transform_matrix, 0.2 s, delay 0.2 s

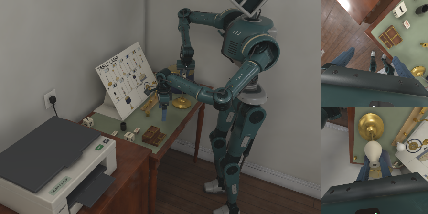R 304 -247 942, -5 -41 -91, 100 -7 -2, 29. L 509 213 966, 0 0 -100, 0 -100 0, 110. Base. Camera 737 1595 1885, -13 -83 -54, -99 13 4
right matrix: 0.053 0.998 -0.045 0.304 0.910 -0.067 -0.410 -0.247 -0.412 -0.019 -0.911 0.942; gripper: 0.029
left matrix: 1.000 0.000 0.000 0.509 0.000 -1.000 0.000 0.213 0.000 0.000 -1.000 0.966; gripper: 0.110
base: 0.000 0.000 0.000

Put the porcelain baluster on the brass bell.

right matrix: 0.054 0.998 -0.044 0.304 0.910 -0.067 -0.409 -0.247 -0.411 -0.017 -0.911 0.865; gripper: 0.023
left matrix: 1.000 0.000 0.000 0.509 0.000 -1.000 0.000 0.214 0.000 0.000 -1.000 0.967
